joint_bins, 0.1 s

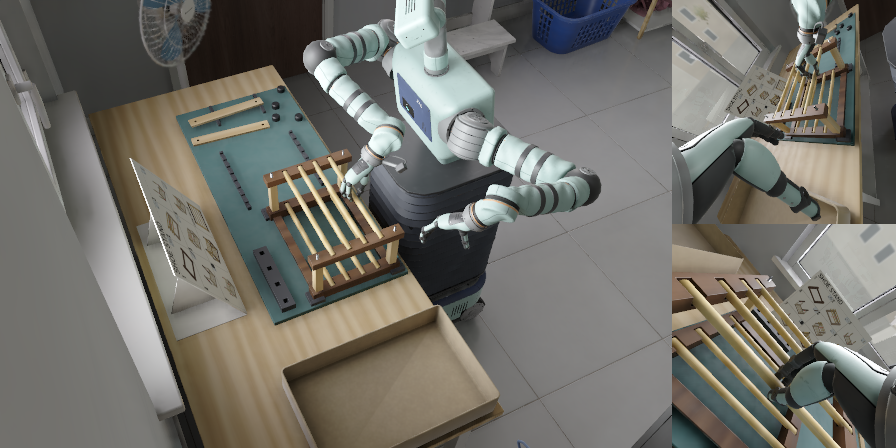R joints 124 11 -86 100 106 -106 149, 382 157 175, 0 -2 -100, 100 3 0, 10, tips 12 29 106, 18 52 107, 4 51 108. L joints 123 144 -95 118 154 -95 -10, 299 464 281, 0 0 -100, -76 64 0, 81, tips 13 10 103, 18 -89 104, 3 -90 105. Torso joints 188. Base. Camera 962 1222 1489, -28 -58 -76, -90 43 1

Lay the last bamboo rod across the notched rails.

128 128 128 128 128 128 128 37 128 128 128 128 128 128 128 128 128 128 128 128 128 128 128 128 255 128 128 128 128 128 128 128 128 128 128 128 128 128
